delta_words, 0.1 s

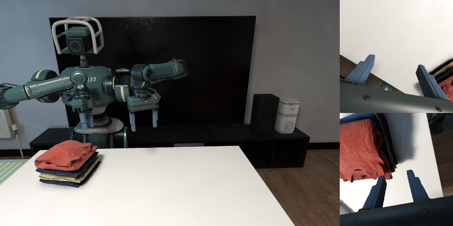R -367 356 854, 11 98 -19, 15 17 97, 40. L -104 321 761, 0 100 -1, -89 -1 -45, 79. Base. Camera 1373, 0 33 94, 100 1 0

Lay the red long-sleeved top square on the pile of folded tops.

R right 0 L right 3 away 1 cw 1 B500500500
